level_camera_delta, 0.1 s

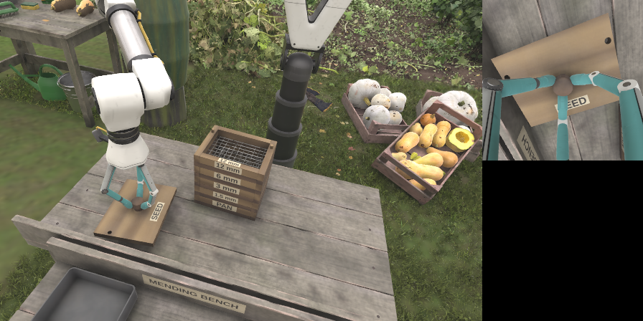R -198 581 476, 0 100 0, 85 0 53, 22, tips 0 -17 197, 16 9 198, -15 9 198. Camera 1460, 6 66 75, 100 -10 0

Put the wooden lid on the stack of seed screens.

R500475500500500500485t500523492i469482485m531483485
